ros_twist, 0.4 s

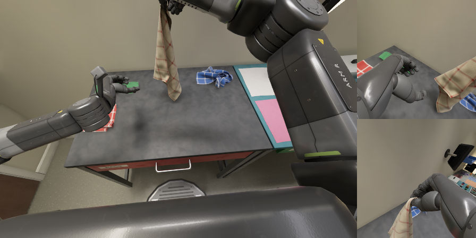R 585 -15 1261, 58 2 -82, 49 -81 33, 0, tips 15 41 125, 22 52 126, 4 47 125, -12 47 122, -28 49 109. L 484 145 1046, 59 -62 -51, -73 -68 -2, 52, tips 15 -13 125, 21 -80 125, 4 -80 126, -13 -81 121, -28 -83 109. Base. Head -5 56. Camera 71 -4 1410, 54 -5 -84, -9 -100 0

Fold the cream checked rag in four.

right_twist: {linear: {x: 0.034, y: -0.011, z: -0.002}, angular: {x: 0.11, y: -0.03, z: -0.50}}
right_gripper: {position: 0.000}
right_thumb: {thumb_x: 0.000, thumb_y: 0.000, thumb_z: 0.000}
right_index: {index_x: 0.000, index_y: 0.000, index_z: 0.000}
right_middle: {middle_x: 0.000, middle_y: 0.000, middle_z: 0.000}
right_ring: {ring_x: 0.000, ring_y: 0.000, ring_z: 0.000}
right_little: {little_x: 0.000, little_y: 0.000, little_z: 0.000}
left_twist: {linear: {x: -0.008, y: -0.026, z: -0.011}, angular: {x: -0.04, y: 0.01, z: 0.29}}
left_gripper: {position: 0.052}
left_thumb: {thumb_x: 0.000, thumb_y: 0.000, thumb_z: 0.000}
left_index: {index_x: 0.000, index_y: 0.000, index_z: 0.000}
left_middle: {middle_x: 0.000, middle_y: 0.000, middle_z: 0.000}
left_ring: {ring_x: 0.000, ring_y: 0.000, ring_z: 0.000}
left_little: {little_x: 0.000, little_y: 0.000, little_z: 0.000}
cmd_vel: {linear: {x: 0.000, y: 0.000}, angular: {z: 0.000}}
head: {pan: 0.00, tilt: 0.00}
